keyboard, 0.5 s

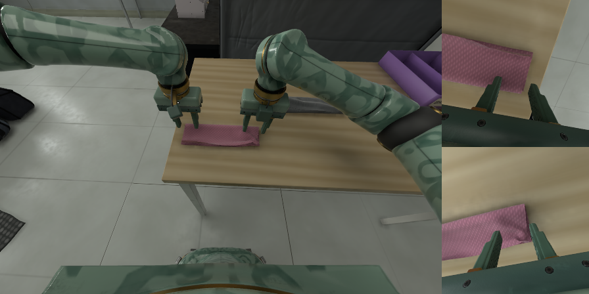R 102 354 297, -5 100 1, 99 5 -10, 46. L -105 355 316, 2 100 2, -100 2 8, 46. Base. Head 0 57. Camera 400, 0 84 54, 100 0 0

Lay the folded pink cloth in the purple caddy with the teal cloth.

R> d4 f4 q2 L> d4 f4 s8 k1 q2
